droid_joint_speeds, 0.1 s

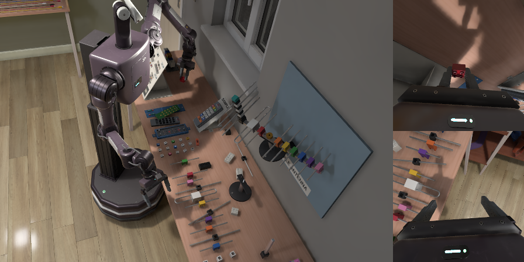R joints -7 -6 36 120 -40 -80 28, 436 -399 109, 45 -19 -88, -39 -92 0, 110. L joints 47 120 -91 117 -47 17 -18, 178 480 104, 0 -26 -97, 96 -26 7, 30. Torso joints 747. Base. Camera 797 -1141 1448, -20 66 -73, 92 37 9

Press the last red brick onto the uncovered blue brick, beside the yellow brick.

[0.00, 0.00, 0.00, 0.00, 0.00, 0.00, 0.00, 0.00, 0.17, 0.25, -0.30, -0.12, 0.39, 0.21, 0.32, 0.82, 0.000, 0.000, 0.000, 0.00]
